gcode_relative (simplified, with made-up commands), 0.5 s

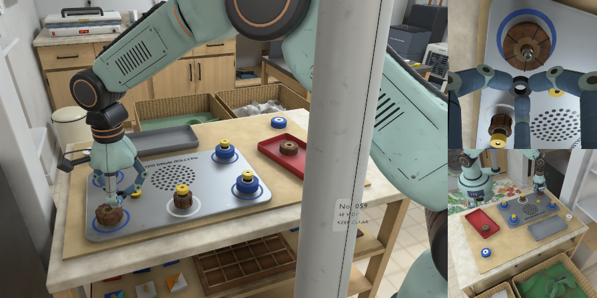R 263 523 77, 0 1 -100, 100 4 0, 19, tips 0 -20 132, 14 8 132, -14 8 132. Base. Camera -303 317 524, 86 -3 -50, -4 -100 0

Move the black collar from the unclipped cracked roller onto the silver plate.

G91 G1 X10.8 Y-33.0 Z-50.3 A0.0 B0.0 C0.0 S3.7
